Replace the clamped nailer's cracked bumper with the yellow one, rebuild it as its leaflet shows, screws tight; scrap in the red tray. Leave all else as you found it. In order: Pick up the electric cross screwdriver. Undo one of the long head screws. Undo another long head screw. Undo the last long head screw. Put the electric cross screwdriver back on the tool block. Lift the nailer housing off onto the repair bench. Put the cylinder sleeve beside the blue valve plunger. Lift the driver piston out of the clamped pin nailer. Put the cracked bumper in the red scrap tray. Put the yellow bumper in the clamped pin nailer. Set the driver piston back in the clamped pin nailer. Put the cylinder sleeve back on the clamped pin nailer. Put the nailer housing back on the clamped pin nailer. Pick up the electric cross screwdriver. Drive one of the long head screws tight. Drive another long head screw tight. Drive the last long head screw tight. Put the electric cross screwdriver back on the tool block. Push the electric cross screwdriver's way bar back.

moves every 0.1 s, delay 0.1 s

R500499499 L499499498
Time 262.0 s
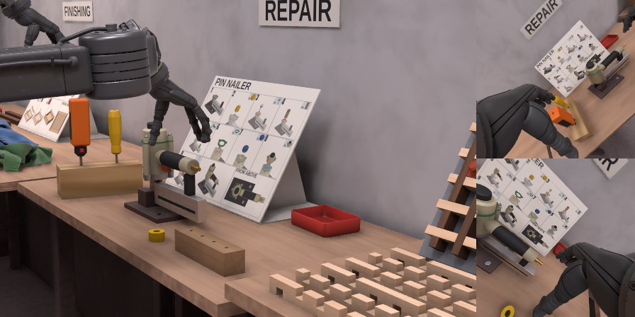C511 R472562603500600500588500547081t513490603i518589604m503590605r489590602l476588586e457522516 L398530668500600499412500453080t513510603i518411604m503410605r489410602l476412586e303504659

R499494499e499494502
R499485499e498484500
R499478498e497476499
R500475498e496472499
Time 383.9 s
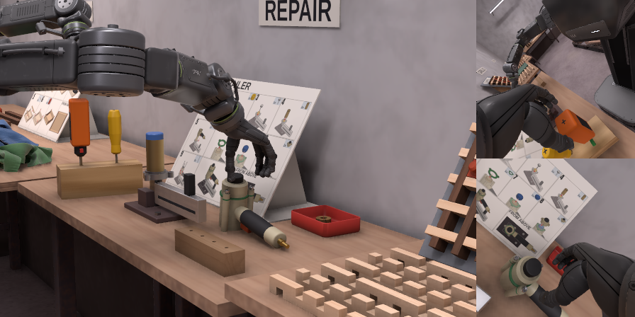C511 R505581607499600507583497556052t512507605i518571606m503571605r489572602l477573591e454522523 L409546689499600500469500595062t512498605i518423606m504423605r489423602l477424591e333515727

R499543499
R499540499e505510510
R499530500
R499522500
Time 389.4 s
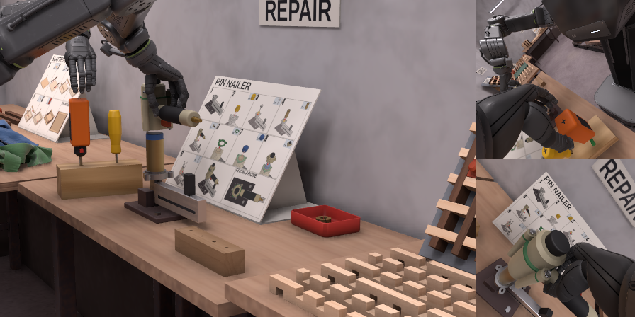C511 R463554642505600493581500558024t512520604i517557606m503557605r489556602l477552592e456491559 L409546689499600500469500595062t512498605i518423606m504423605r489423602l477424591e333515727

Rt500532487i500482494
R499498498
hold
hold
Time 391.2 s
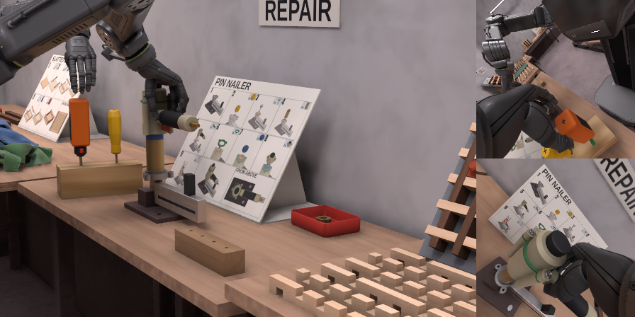C511 R463557642504600491584501554024t512520604i517557606m504557606r489557602l477552592e456490561 L409546689500600500469500595062t512498605i518423606m504423605r489423602l477424591e333515727

R499530499e506513509
R499530499e506513509
R498526499e505511508
R499520499e504510507
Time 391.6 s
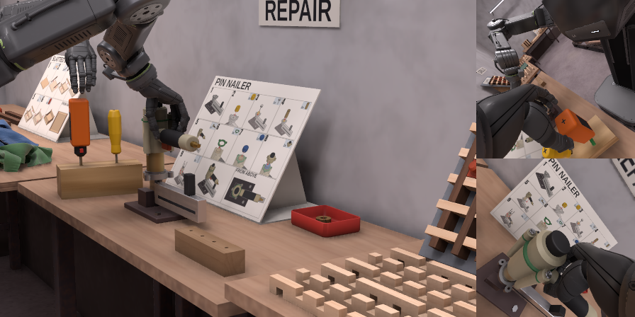C511 R464567642504600491584501554024t512520604i517557606m504557606r489557602l477552592e458494564 L409546689499600500469500595062t512498605i518423606m504423605r489423602l477424591e333515727

R499511499e503506504
R499505499e502503502
Re501501501
hold
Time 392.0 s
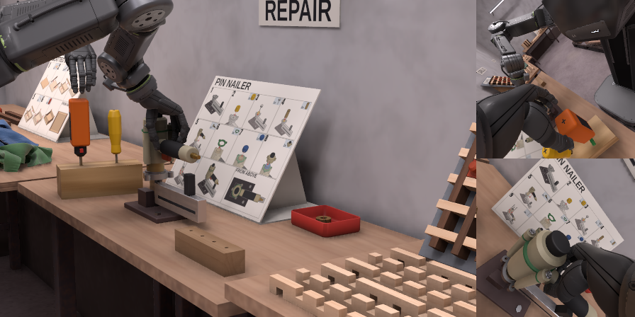C511 R464572642504600491584501554024t512520604i517557606m504557606r489557602l477552592e459497566 L409546689499600500469500595062t512498605i518423606m504423605r489423602l477424591e333515727

Rt502532487m500489496r501493498
hold
hold
hold
hold
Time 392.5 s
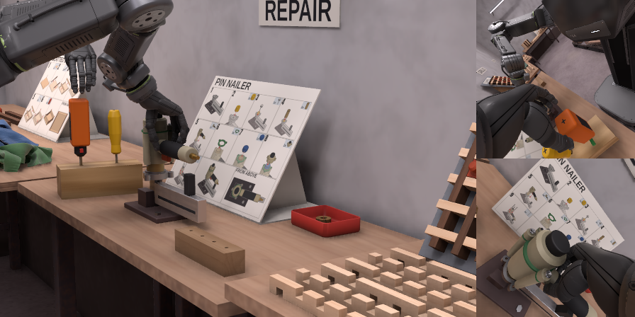C511 R463572642504600491584501554024t512520604i517557606m503557606r490557602l477552592e459497566 L409546689499600500469500595062t512498605i518423606m504423605r489423602l477424591e333515727

hold
R499499499501499501500
R499500498501497501500
R499503498
R500506498
R500507499
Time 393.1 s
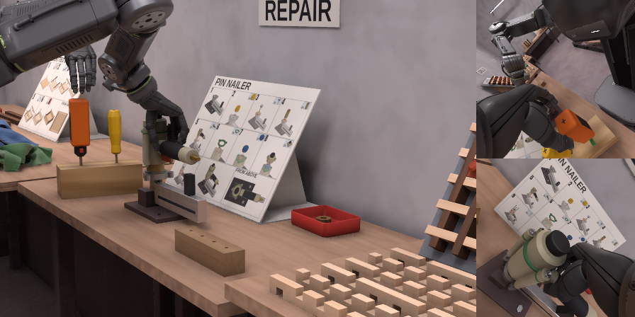C511 R463572642504600492583501555024t512520604i517557606m503557606r490557602l477552592e459498565 L409546689499600500469500595062t512498605i518423606m504423605r489423602l477424591e333515727

R500507499
R499506499
R499505499
R499505499
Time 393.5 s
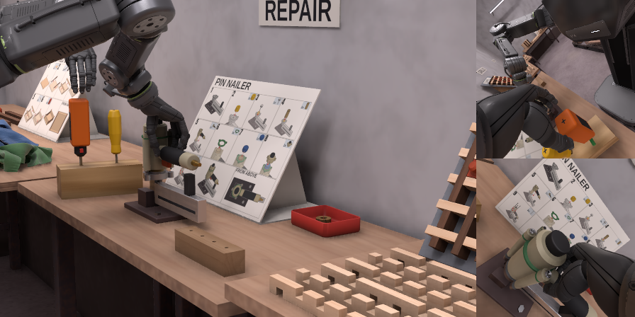C511 R464575642504600492583502556024t512520604i517557606m503557606r490557602l477552592e460499565 L409546689499600500469500595062t512498605i518423606m504423605r489423602l477424591e333515727

R499505499
hold
hold
hold
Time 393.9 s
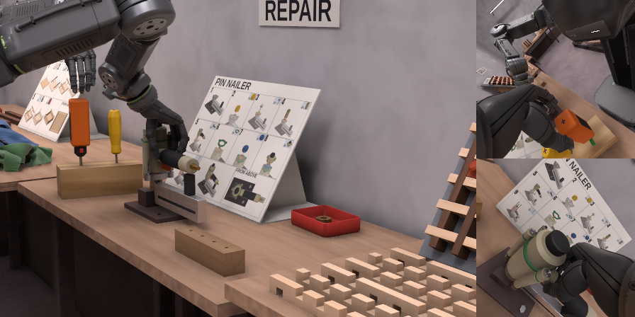C511 R463576642504600492583501556024t513520604i517557606m503557605r490556602l477552592e461500566 L408546689500600500469500595062t512498605i518423606m504423605r489423602l477424591e333515727

hold
hold
hold
hold
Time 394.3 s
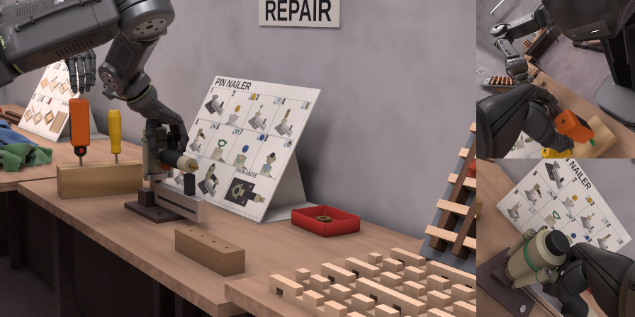C511 R463576642504600492583501556024t513520604i517556606m503557605r490556602l477552592e461500566 L409546689500600500469500595062t512498605i518423606m504423605r489423602l477424591e333515727

hold
hold
hold
hold
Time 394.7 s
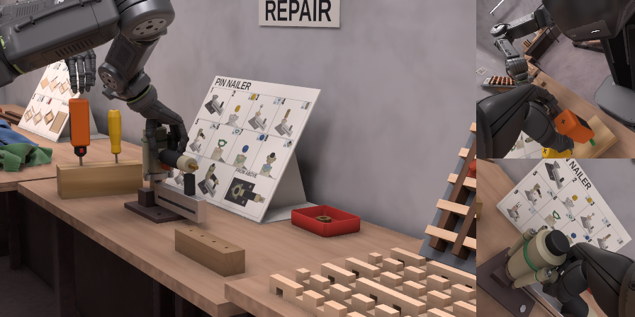C511 R463576642504600492583501556024t513520604i517556606m503557605r490555602l477552592e461500566 L409546689500600500469500595062t512498605i518423606m504423605r489423602l477424591e333515727

hold
Rt500533486i500482494r500495498
hold
hold
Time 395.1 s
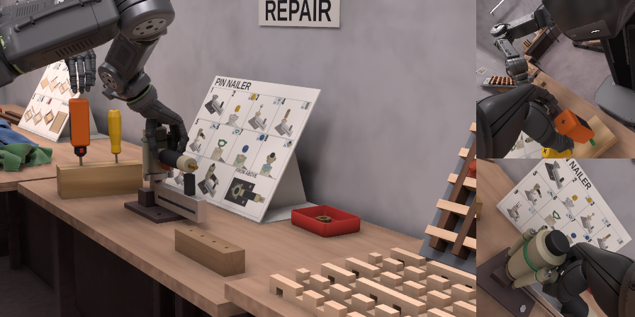C511 R463576642504600492583501556024t514520604i518556606m503556605r490555602l477552592e461500566 L409546689500600500469500595062t512498605i518423606m504423605r489423602l477424591e333515727

hold
hold
hold
hold
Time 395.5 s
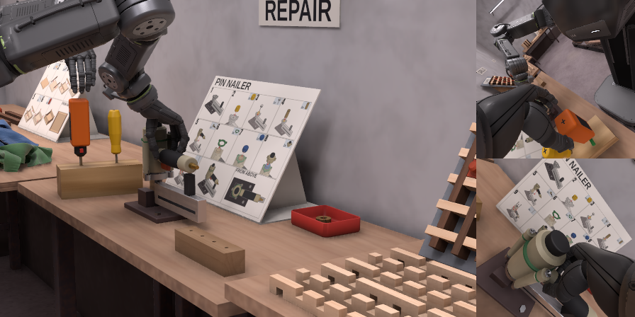C511 R463576642504600492583501556024t513520604i518556606m503556605r489555602l477552592e461500566 L409546689500600500469500595062t512498605i518423606m504423605r489423602l477424591e333515727

hold
Rt499533486i499483494r500496499
hold
hold
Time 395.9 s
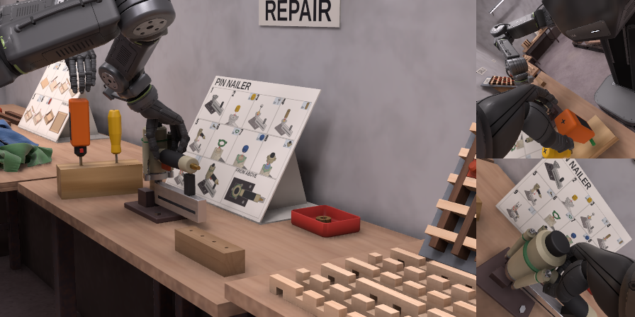C511 R463577642504600492583501556024t513520604i518556606m503557605r489556602l477552592e461500566 L409546689500600500469500595062t512498605i518423606m504423605r489423602l477424591e333515727

hold
hold
hold
hold
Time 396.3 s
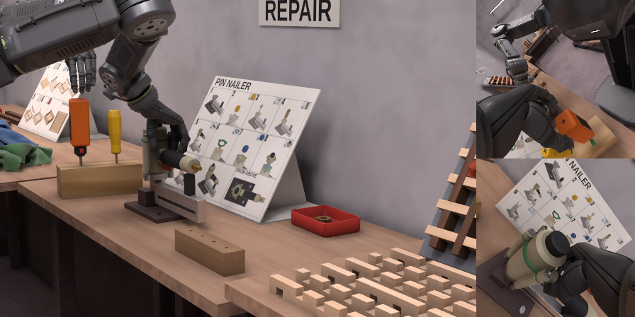C511 R464577642504600492583501556024t512520604i518556606m503557605r489556602l477552592e461500566 L409546689500600500469500595062t512498605i518423606m504423605r489423602l477424591e333515727

hold
hold
hold
hold
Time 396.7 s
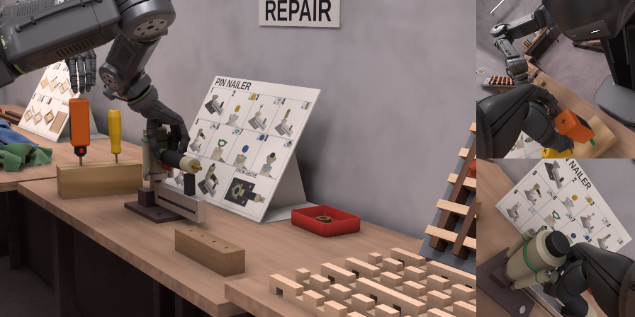C511 R464577642504600492583501556024t512520604i518556606m503557605r489556602l477552592e461500566 L409546689500600500469500595062t512498605i518423606m504423605r489423602l477424591e333515727

hold
hold
hold
hold
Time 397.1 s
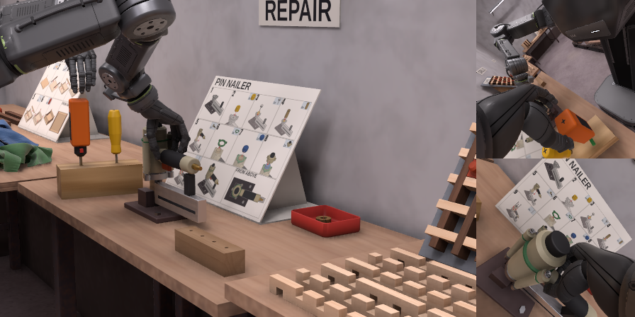C511 R464577642504600492583501556024t512520604i518556606m503557605r489556602l477552592e461500566 L409546689500600500469500595062t512498605i518423606m504423605r489423602l477424591e333515727

hold
hold
hold
hold
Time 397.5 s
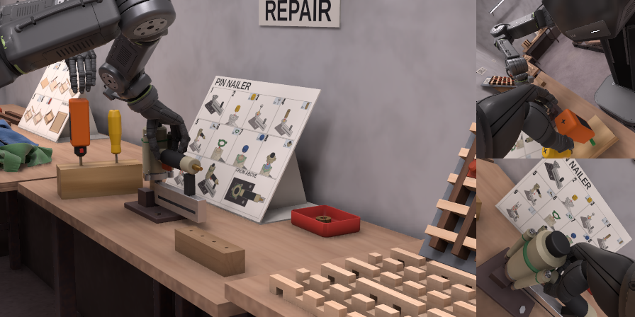C511 R464577642504600492583501556024t512520604i518556606m503557605r489557602l477552592e461500566 L409546689500600500469500595062t512498605i518423606m504423605r489423602l477424591e333515727

hold
Rt501533487
hold
hold
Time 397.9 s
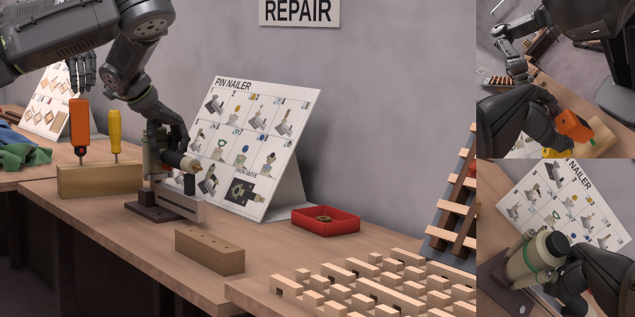C511 R464577642504600492583501556024t512520604i518556606m503557605r489557602l477552592e461500566 L409546689500600500469500595062t512498605i518423606m504423605r489423602l477424591e333515727

hold
Rt503534485i498482493
hold
hold
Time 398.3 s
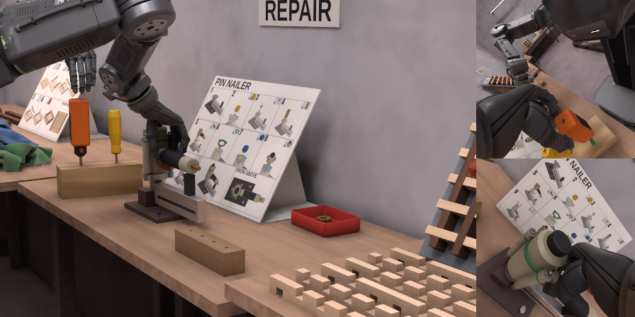C511 R464577643504600492583501556024t513519605i517556605m503556605r489556602l477552592e461500566 L409546690499600500469500595062t512498605i518423606m504423605r489423602l477424591e333515727

hold
Rt504536484i500480492m500489495
Rt504537483i500479492
hold
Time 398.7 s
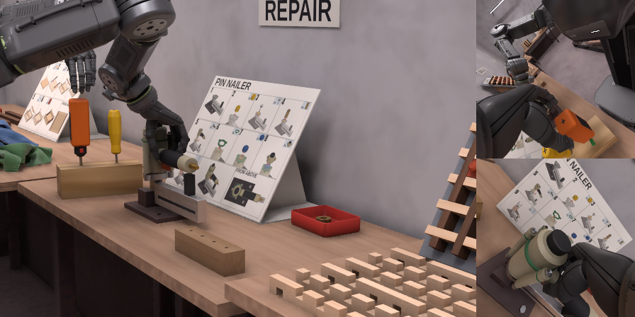C511 R463577642504600492583501556024t513520604i516556605m503556605r489556602l477552592e461500566 L409546690500600500469500595062t512498605i518423606m504423605r489423602l477424591e333515727

Rm501489496
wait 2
R500495498
R500491498
R500491499
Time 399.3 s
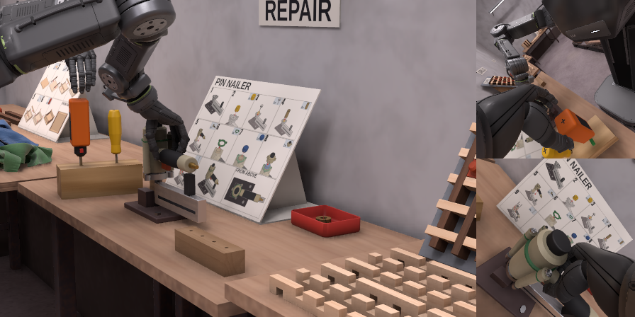C511 R463577642504600492583501556024t513520604i515556605m503556605r489556602l477552592e461500566 L409546690500600500469500595062t512498605i518423606m504423605r489423602l477424591e333515727

R500493499
R500495499t503536484
R500497499
Rt503535485i502480493
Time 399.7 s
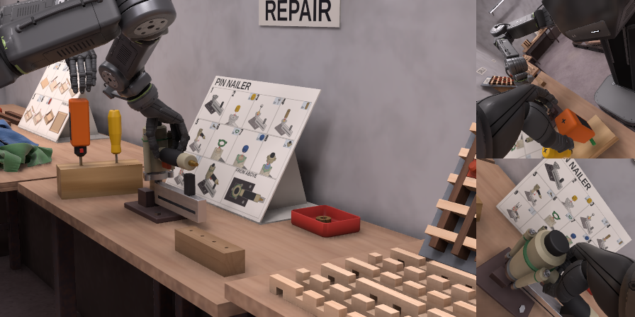C511 R463576642504600492583502556024t513520604i515556605m503556605r489555602l477552592e460500565 L409546689499600500469500595062t512498605i518423606m504423605r489423602l477424591e333515727

hold
hold
Rt502534486i499482493m500490496
hold
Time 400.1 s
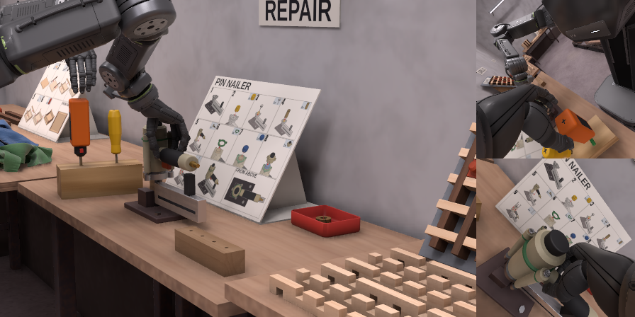C511 R464576642504600492583501556024t514519604i519556605m503556605r489556602l477552592e460500565 L409546689499600500469500595062t512498605i518423606m504423605r489423602l477424591e333515727

Rt502533487i498482494r500497499
hold
hold
hold
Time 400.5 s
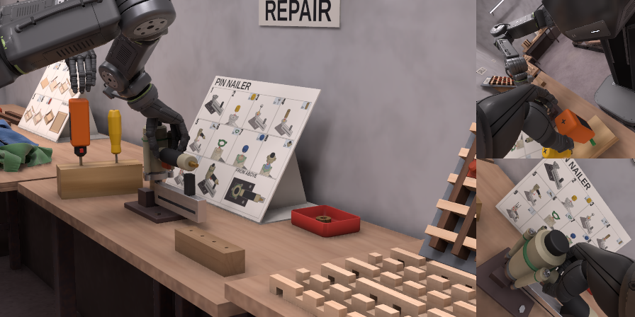C511 R464576642504600492583501556024t514519604i517556606m503556605r489555602l477552592e461500565 L409546689499600500469500595062t512498605i518423606m504423605r489423602l477424591e333515727

Rt501532487
Rt501531488i500483494
hold
hold
R499499499501498501500e499499499
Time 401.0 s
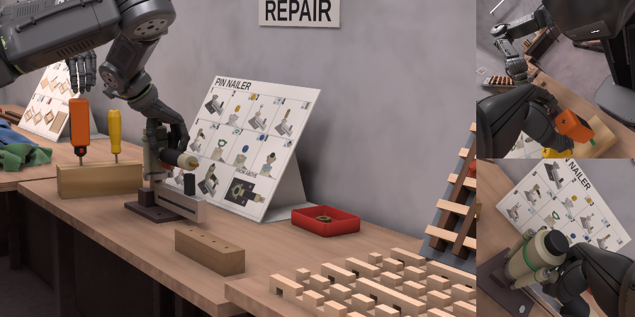C511 R464576642504600492583501556024t513519604i518556606m503556605r489556602l477552592e461500565 L409546689499600500469500595062t512498605i518423606m504423605r489423602l477424591e333515727

R499499499501496502500
hold
R500499499500498502500
R500500499
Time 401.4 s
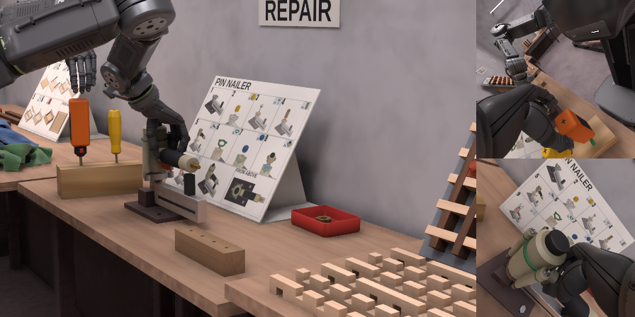C511 R463576642502600493581502559024t513519604i518556606m503556605r489556602l477552592e460500564 L409546689499600500469500595062t512498605i518423606m504423605r489423602l477424591e333515727

R500501499
R499502499
R499502499
R499502498
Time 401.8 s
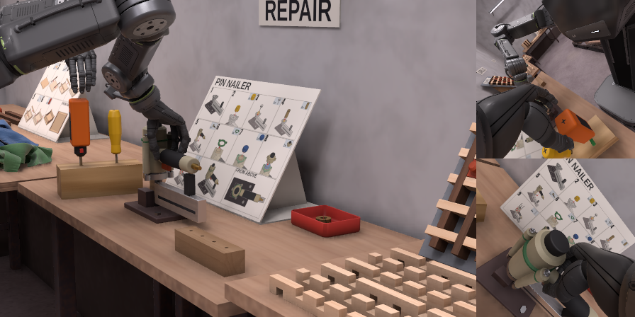C511 R464577643501600493581503559024t513519604i518556606m503556605r489556602l477552592e461500564 L409546689500600500469500595062t512498605i518423606m504423605r489423602l477424591e333515727

Rt501532487m501490496
hold
Rt501533486i499482493
hold
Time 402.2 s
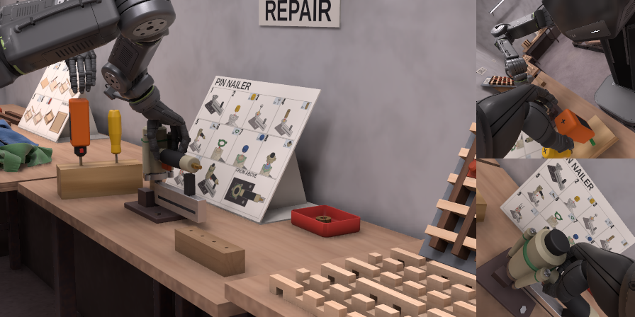C511 R464577642502600493581503559024t513520604i518556606m503556605r489556601l477552592e461500564 L409546689500600500469500595062t512498605i518423606m504423605r489423602l477424591e333515727

Rt502534486i499481493m501489496
hold
Rt502535485
hold
L499507498
L500519496
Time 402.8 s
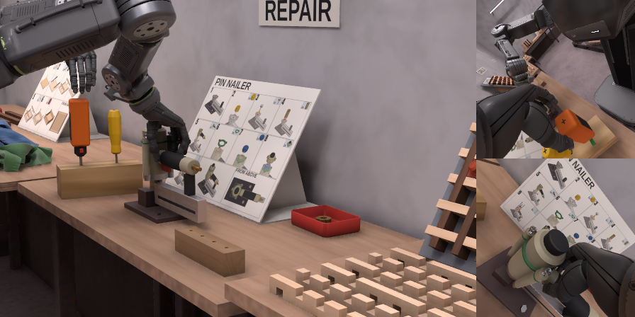C511 R464578642501600493581503559024t513520604i519556605m504557605r489556601l477552592e461501564 L409546689499600500469500595062t512498605i518423606m504423605r489423602l477424591e333515727

L500531496500499499500
L500538497e499510501
L499535498
L499528499
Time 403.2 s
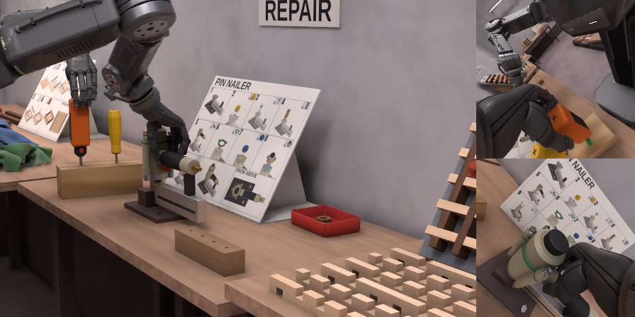C511 R464578642501600493581503559024t513520604i519556605m504557605r489556601l477552592e461501564 L409556689500600500468500595062t512498605i518423606m504423605r489423602l477424591e333518728

L499518499
hold
hold
hold
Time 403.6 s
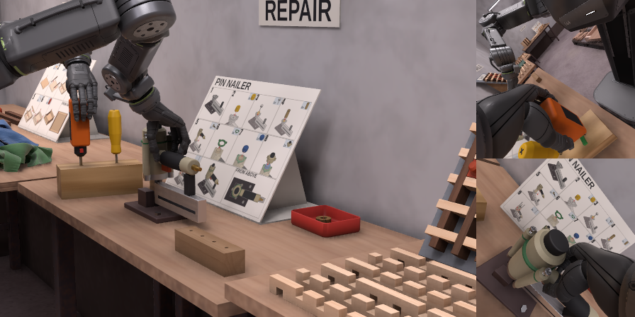C511 R464578642501600493581503559024t513520604i519556605m504557605r489556601l477552592e461501564 L409562689500600499468501595062t512498605i518423606m504423605r489423602l477424591e332520728

hold
hold
hold
L499499498
hold
L500498498
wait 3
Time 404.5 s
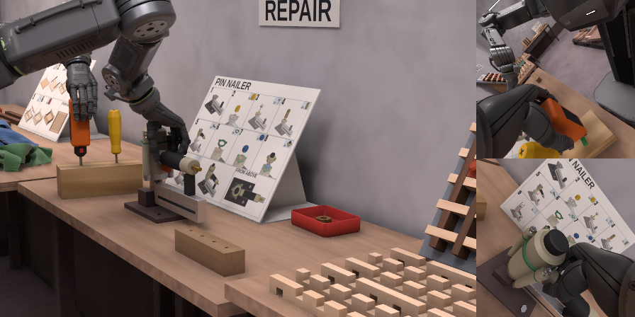C511 R464578642501600493581503559024t513520604i519556605m504557605r489556601l477552592e461501564 L409562688500600500468500595062t512498605i518423606m504423605r489423602l477424591e332520728

Lm500501500l499501500
Lt501494500i500505500m500507500r500506500l499507500
Lt501489500i500510500m500512500r500511500l499512500
Lt500489500i500510500m500512500r500511500
Lt500489500i500510500m500512500r500512500l500509500
Lt500490500i500512500m500513500r500512500l500511500
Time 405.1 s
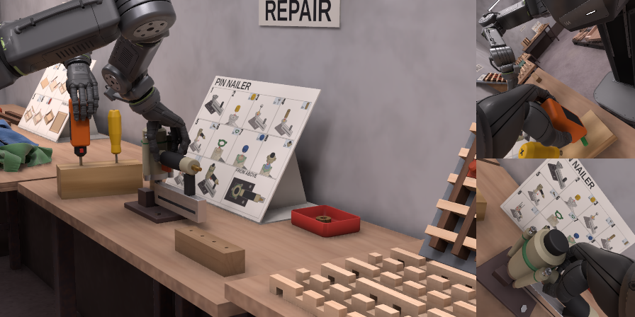C511 R464578642501600493581503559024t513520604i519556605m504557605r489556601l477552592e461501564 L409562688500600500468501595044t513490605i518431606m504433606r489432602l477435592e332520728

Lt500502500i500513500m500500499r500513500l500505500
L499500499t500497499i500504499m500502499r500502499
Lt501475495i499508498m500504498r500503499
Lt503456485i499514495m500511497
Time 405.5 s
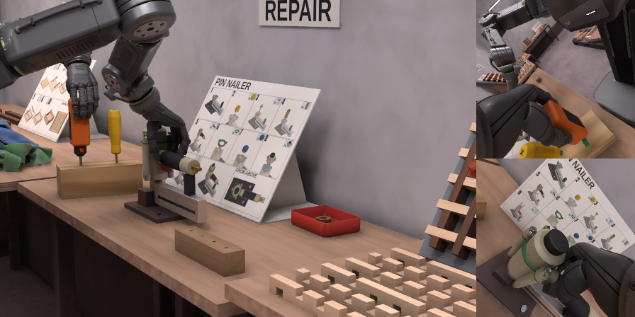C511 R464578642501600493581503559024t513520604i519556605m504557605r489556601l477552592e461501564 L409562688500600500468501595040t513492605i518441606m503438605r489442603l476443592e332520728

Lt504452479i499521492m500512495r501505499
Lt504455480i499523492m501513495r501507498
Lt503455479i499527490m501517494l500503500
hold
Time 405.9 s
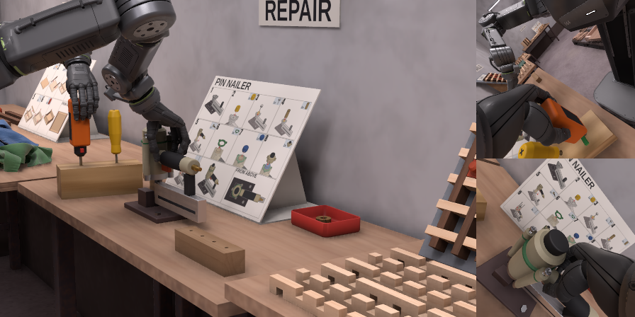C511 R464578642501600493581503559024t513520604i519556605m504557605r489556601l477552592e461501564 L409562688500600500468501595035t514486604i517437605m503438605r489439603l476442592e332520728

hold
hold
R499499499t501523493i499487496m500492497r501498500 L499488499
R499498499t500506499i500497499m500498499r500499500 L499475499
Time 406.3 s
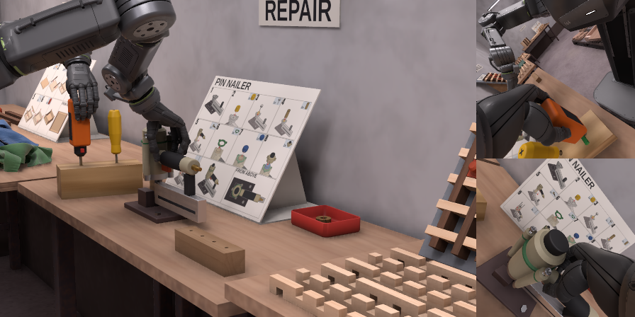C511 R464578642501600493581503559024t513520604i519556605m504557605r489556601l477552592e461501564 L409562688500600500468500595035t515486604i514437605m503439605r489440602l476445592e332520728

Rt500499500i500501500m500501500r500501500l500501500 L499459499500500500500t501455479
R499497499t500499500i500502500m500502500r500502500l500502500 L499450498
R499496499t500499500i500502500m500502500r500503500l500503500 L499453498
R499494499t500498500i500502500m500502500r500503500l500503500 L500460498t499455479i503528490
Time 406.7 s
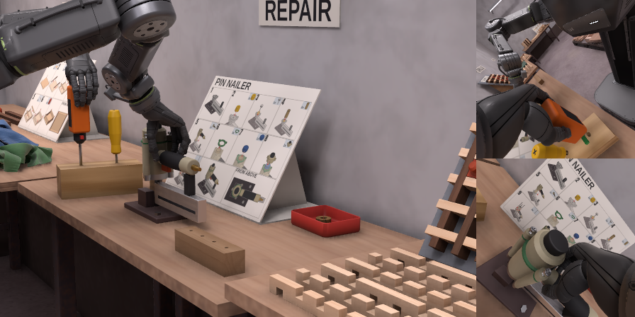C511 R464577642501600493581503559028t514517605i519558606m504558605r489557602l477553592e461501564 L409552689500600500468500595035t515486605i514438605m503439605r489440602l476445592e333517727

R500490499t500494500i500506500m500506500r500507500l500509500 L501468498500498500500e504487498
R500485499501500500500t499491500i500511500m500511500r500512500l499515500 L504471497500495500500e506485497
R500480498t499487500i499515500m500516500r500514501l500519499 L510471492500489500500i497525492r501507498
R501476497503500502500t499485500i499516500m500518500r500517500l500518497 L517470487500483500500
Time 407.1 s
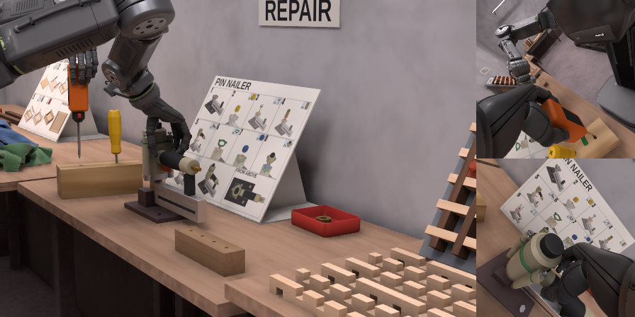C511 R464575642501600493581503559039t513512605i519564606m504564605r489564602l477562592e460499563 L409540688500600500466500594035t510487604i522440605m504438605r489438603l476445592e334513727

R504471495507500505500t500488500i499512500m500512500r500513500l501513497 L524471483501479500500
R507466493512501508500e497497465 L527474481500476499500t507454479i497523492r500508498
R510464491516501511500e497502457 L528477480500475499500
R510464491519501512500e496506454 L527479481500474499500
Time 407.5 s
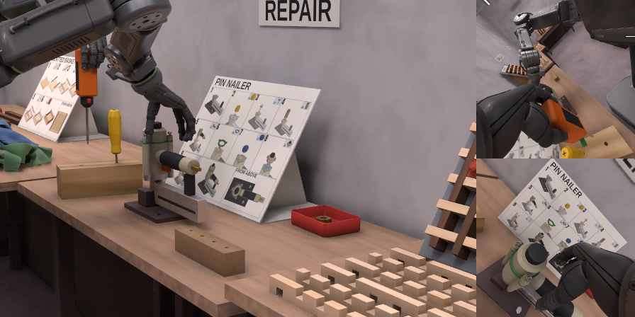C511 R465566642497600499581503559071t513497605i518581606m504581606r489581602l477582589e459498556 L416532684500600500448500585035t509487604i519439606m504438606r490437603l476445592e338507725

R511466491520501514500 L526481482500474499500
R510467491521502514500 L526482483500474499500t508454480i498524492
R510468491521502514500 L525483483500474499500
R510470491521502514500 L525484483500474499500e516474486
